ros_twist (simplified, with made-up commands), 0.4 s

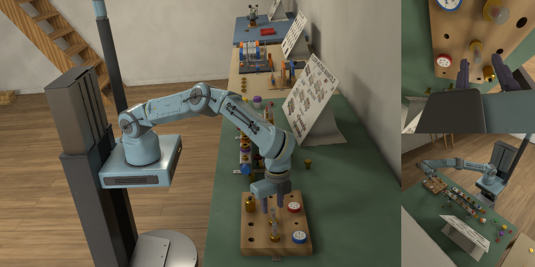R 585 -453 915, 0 1 -100, -87 -49 0, 39. Base. Camera 538 -1337 1591, -15 89 -44, 99 11 -11

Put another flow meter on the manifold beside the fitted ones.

twist: {linear: {x: -0.002, y: 0.001, z: -0.100}, angular: {x: 0.00, y: 0.00, z: 0.00}}
gripper: {position: 0.039}
cmd_vel: {linear: {x: 0.000, y: 0.000}, angular: {z: 0.000}}
